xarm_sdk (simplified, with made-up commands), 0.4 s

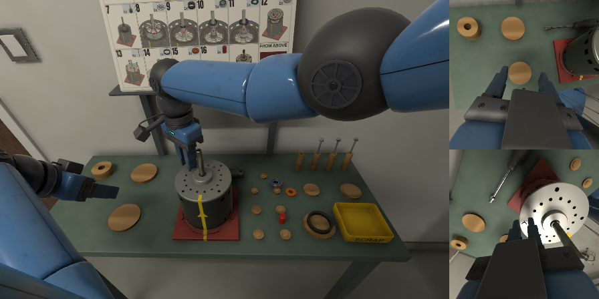R 518 235 942, 0 0 -100, -70 -72 0, 18. L 453 445 933, 53 -22 -82, -39 -92 0, 66. Base. Camera 105 140 1314, 77 -1 -64, -5 -100 -5
right.set_servo_cartesian([518.3, 235.2, 941.8, 179.9, 0.0, -44.3])
right.set_gripper_position(160)
left.set_servo_cartesian([452.5, 444.6, 932.7, -179.9, -34.9, -22.9])
left.set_gripper_position(597)
base.move(0.0, 0.0, 0.0)

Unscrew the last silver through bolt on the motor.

right.set_servo_cartesian([518.2, 234.6, 940.9, 179.9, -0.1, -85.5])
right.set_gripper_position(0)
left.set_servo_cartesian([452.5, 444.7, 932.6, -180.0, -34.9, -22.9])
base.move(0.2, 0.2, 0.0)
